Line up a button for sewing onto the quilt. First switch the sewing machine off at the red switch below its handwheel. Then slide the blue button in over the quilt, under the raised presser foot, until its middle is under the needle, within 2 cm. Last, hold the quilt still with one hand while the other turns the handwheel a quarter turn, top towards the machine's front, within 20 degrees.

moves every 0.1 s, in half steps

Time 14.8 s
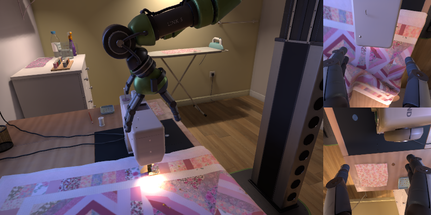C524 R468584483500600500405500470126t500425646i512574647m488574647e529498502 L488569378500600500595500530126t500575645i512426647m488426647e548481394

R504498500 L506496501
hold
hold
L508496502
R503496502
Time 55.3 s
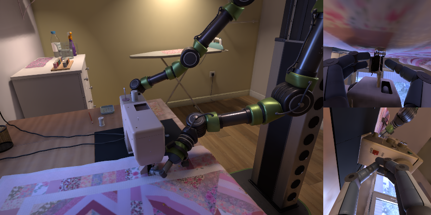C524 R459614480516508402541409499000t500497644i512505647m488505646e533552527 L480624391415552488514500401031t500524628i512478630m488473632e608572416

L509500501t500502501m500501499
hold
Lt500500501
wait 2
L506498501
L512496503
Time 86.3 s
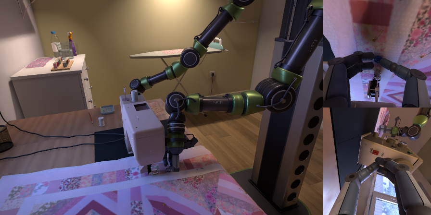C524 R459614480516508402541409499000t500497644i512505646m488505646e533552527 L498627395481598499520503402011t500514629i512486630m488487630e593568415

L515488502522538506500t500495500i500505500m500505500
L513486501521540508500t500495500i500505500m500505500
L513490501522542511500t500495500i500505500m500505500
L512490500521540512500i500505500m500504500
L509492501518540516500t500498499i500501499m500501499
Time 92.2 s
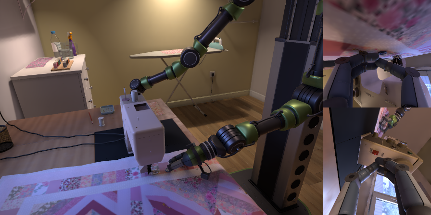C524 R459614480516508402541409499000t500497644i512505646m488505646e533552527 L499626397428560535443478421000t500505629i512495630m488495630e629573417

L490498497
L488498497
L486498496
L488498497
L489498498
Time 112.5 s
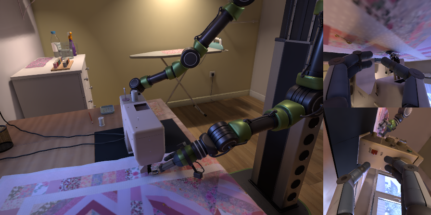C524 R458613480516509402536407497048t500467649i512532650m488532650e533552527 L494623396437565543437491423028t500522637i512477638m488477638e620573414

R497478498505506473500t500475497i500524497m500524497 L528486501510506457500i500483503m500483503
R497476498504506470500 L528488501506502455500
R497474498505506468500 L527490502505498454500t500502500
R497474498505506468500t500498499 L525490501502492454500
R497474498505506468500 L522492502501488456500
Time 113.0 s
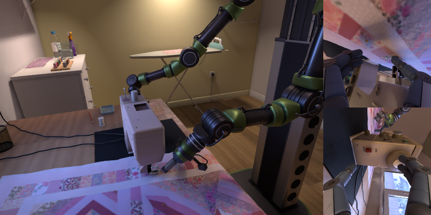C524 R457609480513509401516402493096t500443646i512556647m488556647e532551527 L500622397460579548437515423063t500541640i512461641m488461641e615573413

R499476497505506468500 L520494503497484458500
R499474497505504468500 L517494503494480459500
R499474497507504469500 L515496502491476462500
R497474498506504471500 L513498501490474463500
R497476498506506471500 L512500503488470467500
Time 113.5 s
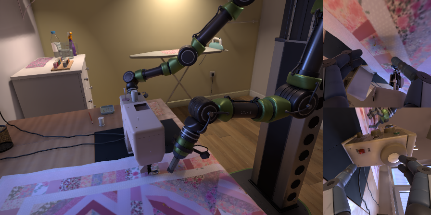C524 R456604479512511401495401489096t500443645i512556647m488556647e529549526 L504621397476588541453527416063t500541640i512460641m488461641e608572412

R497476498505506468500 L511500502485468470500
R497474498505506468500 L510500503483466473500
R497474498505506468500 L508502502482466475500
R498474499505506468500 L508504502481464477500
R498474499505506468500 L505506503479464480500
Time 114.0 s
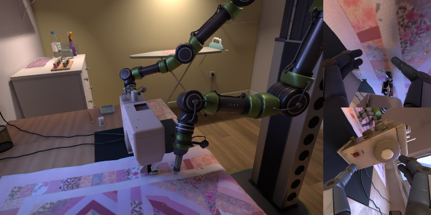C524 R455599479510512401470406485096t500443645i512556647m488556647e525545526 L506622397488596525483523404063t500541640i512460641m488461641e601570413

R499474497505506468500 L505506503478464482500
R498474496506504471500 L505506503476464485500
R498476496505504473500 L503506502477464488500
R499478497506504475500 L503508502478466489500
R501482498503504480500 L502506501482472491500
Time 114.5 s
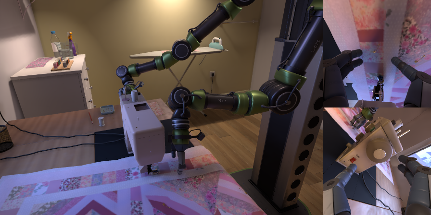C524 R453595479509514401451415483096t500443645i512556647m488556647e521541526 L506624397494600507510508401063t500541640i512460641m488461641e595568415

R503486499501502487500 L502506501487480494500
L502502501492488498500
R503494499502500497500
hold
hold
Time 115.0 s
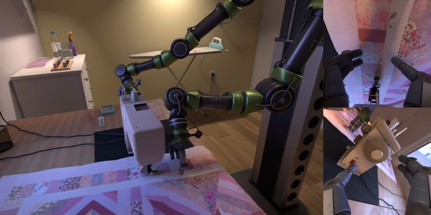C524 R453594479509515401445418483096t500443645i512556647m488556647e520539526 L506624397496600501519501402063t500541640i512460641m488461641e592567416

hold
hold
hold
R505496499
hold
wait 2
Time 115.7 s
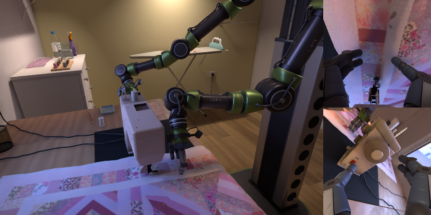C524 R453594478509515402445418483096t500443645i512556647m488556647e520540526 L506624397496600501519501402063t500541640i512460641m488461641e592567416

R506496494 L503500499
R507496488 L503502499
R511496478 L503504499498500499500
R514498469 L501506498499500497500
R517498461 L501506498
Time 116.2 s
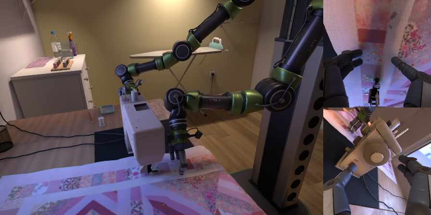C524 R455594475509515402445418483096t500443645i512556647m488556647e522542524 L507625397497600500519501402063t500541640i512460641m488461641e592567416

R517498457 L501508498499500497500
R516496458 L502508501499500497500
R515498460 L502508501498500496500
R513498468
R511498478 L501502498
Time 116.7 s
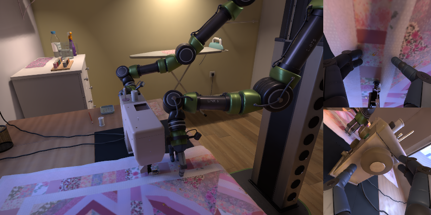C524 R457594467509515402445418483096t500443645i512556647m488556647e526546521 L507627397500600499519499402063t500541640i512460641m488461641e590567416

R508498486 L501500498
hold
L503500499
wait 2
Rt500508500i500492500m500493500 L503502499
Rt500512500i500488500m500489500
